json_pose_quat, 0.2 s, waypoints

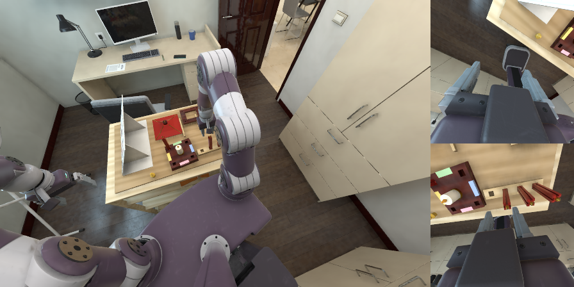R 393 -296 227, 0 1 -100, -31 -95 -1, 44. L 391 291 365, 0 0 -100, 0 -100 0, 94. Base. Head -38 60. Camera -6 -42 912, 39 -31 -87, -61 -79 0
{"right": {"position": [0.393, -0.296, 0.227], "rotation": [0.005, -0.988, 0.155, 0.002], "gripper": 0.044}, "left": {"position": [0.391, 0.291, 0.365], "rotation": [0.001, -1.000, 0.002, -0.001], "gripper": 0.094}, "base": [0.000, 0.000, 0.000], "head": [-0.662, 1.046]}

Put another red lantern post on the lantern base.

{"right": {"position": [0.386, -0.305, 0.216], "rotation": [0.001, -0.987, 0.158, 0.004]}, "left": {"position": [0.392, 0.291, 0.365]}, "head": [-0.660, 1.046]}
